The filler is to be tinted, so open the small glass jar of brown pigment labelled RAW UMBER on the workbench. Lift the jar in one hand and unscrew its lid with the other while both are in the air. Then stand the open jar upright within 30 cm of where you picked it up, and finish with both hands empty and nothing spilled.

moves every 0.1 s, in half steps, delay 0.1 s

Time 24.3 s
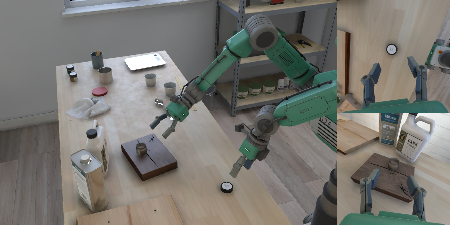C534 R486703524431546444436500577067e583615550 L556703465468594507571519568066e641606434

R518480515 L525482494502500513500e533480510
R506492503
R500498498500500498500
L500498498
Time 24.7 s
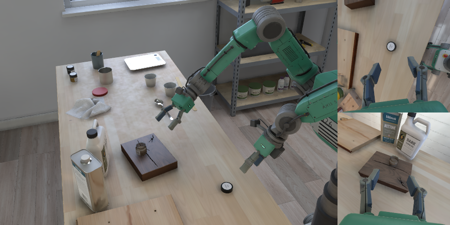C534 R491698528433549445436500577067e587610552 L562698464458590509569525568066e650601436

hold
hold
hold
hold
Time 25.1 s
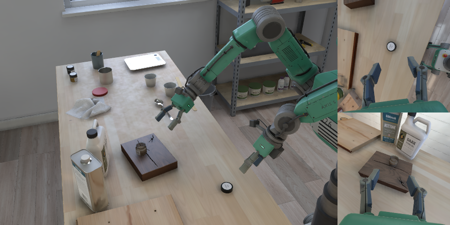C534 R491698528433550445436500577067e587610553 L561698464459591509569524568065e650601436

R503496496
R503496496
hold
hold
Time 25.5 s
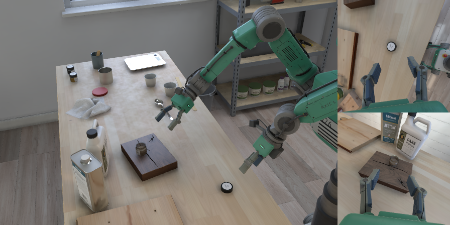C534 R491698528433550445436500577067e587610552 L561698464459591509569524568066e650601436

hold
hold
hold
hold
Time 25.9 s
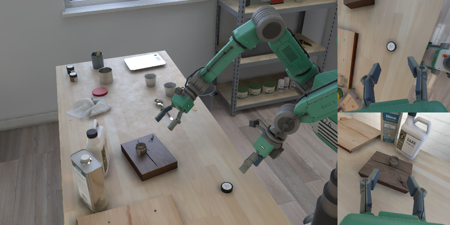C534 R491698527433550445436501577067e587610552 L561698464459591509569524568066e650601436

hold
hold
hold
hold
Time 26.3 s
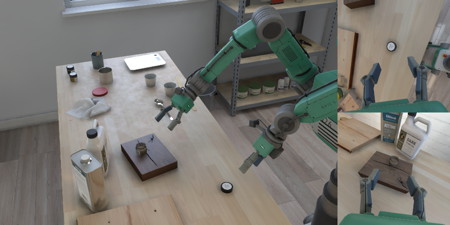C534 R491698527433550445436501577067e587610552 L561698464459591509569524568066e650601436

done
